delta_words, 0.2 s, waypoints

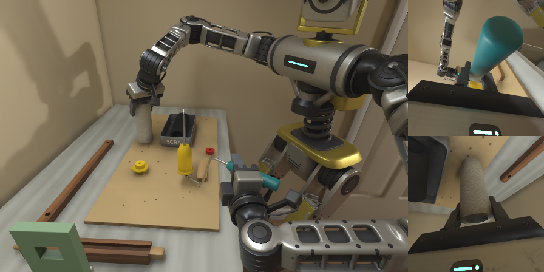R -214 311 744, -33 87 37, -75 0 -66, 57. L 83 307 425, -6 -1 100, 1 100 1, 25. Base. Camera 448, 2 48 88, 100 -4 0

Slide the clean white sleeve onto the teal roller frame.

R up 35 close 6 L right 0 tipaway 0 close 25 B500500500
